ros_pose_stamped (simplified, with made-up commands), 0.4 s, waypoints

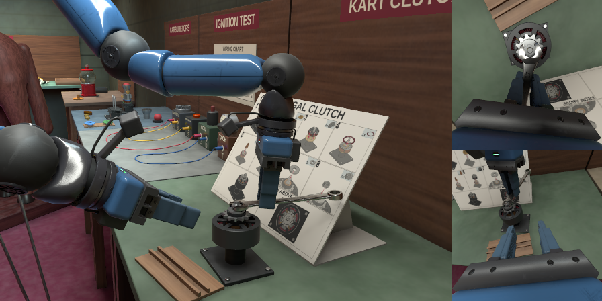R 529 -25 1005, 54 69 -48, 79 -62 0, 44. L 622 153 969, -7 -2 -100, -33 94 0, 19. Base. Camera 744 -509 1234, -28 93 -25, 96 30 2
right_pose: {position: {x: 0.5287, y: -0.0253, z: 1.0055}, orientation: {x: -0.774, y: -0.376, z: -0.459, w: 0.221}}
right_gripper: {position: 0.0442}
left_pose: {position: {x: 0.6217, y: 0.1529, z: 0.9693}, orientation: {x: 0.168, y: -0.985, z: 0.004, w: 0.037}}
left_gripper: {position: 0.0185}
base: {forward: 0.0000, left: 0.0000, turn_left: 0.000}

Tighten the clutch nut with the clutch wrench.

right_pose: {position: {x: 0.5286, y: -0.0250, z: 1.0056}, orientation: {x: -0.775, y: -0.377, z: -0.458, w: 0.220}}
left_pose: {position: {x: 0.6264, y: 0.1334, z: 0.9692}, orientation: {x: -0.014, y: -0.999, z: -0.001, w: 0.032}}
left_gripper: {position: 0.0058}
base: {forward: -0.0001, left: 0.0001, turn_left: 0.000}
